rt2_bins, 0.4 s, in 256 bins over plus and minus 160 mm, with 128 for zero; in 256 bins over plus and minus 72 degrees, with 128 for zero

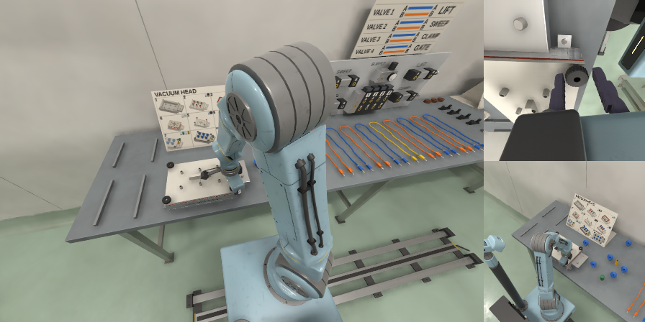R 379 134 80, 0 0 -100, -97 -25 0, 39. Base. Camera 17 168 624, 65 -14 -75, -21 -98 0

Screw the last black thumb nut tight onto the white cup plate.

0 120 136 128 128 128 210 117 128 128 128
